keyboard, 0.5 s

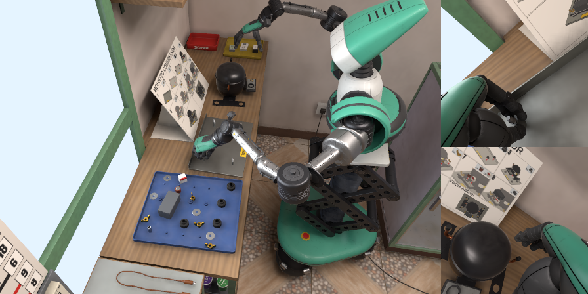R 130 807 1392, 0 100 0, -97 1 26, 96, tips 15 -12 123, 21 106 124, 4 106 125, -13 107 122, -28 104 102. L -64 1012 904, -3 100 1, 98 3 -21, 4, tips 15 -37 125, 25 -54 126, 6 -59 126, -10 -41 59, -21 -40 54. Base. Camera 1848, 0 73 69, 100 0 0

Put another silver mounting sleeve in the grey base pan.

L> z27 thumb 0 16 0 index -1 -19 -1 middle 0 -16 -1 ring 0 1 4 little 0 1 4
